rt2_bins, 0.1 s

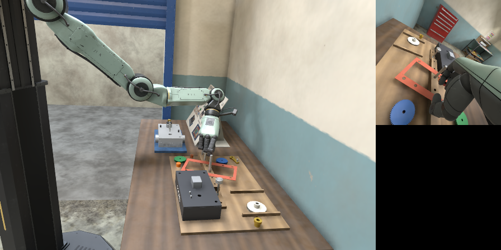R 641 209 877, 2 -5 -100, -2 -100 5, 15, tips 22 32 128, 23 80 130, 8 52 89, -14 49 79. Base. Camera 748 -782 1343, -20 92 -32, 97 23 7

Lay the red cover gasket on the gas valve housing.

0 128 128 123 128 128 128 222 128 128 128 128 128 128 128 128 128 128 128 128 128 128 128
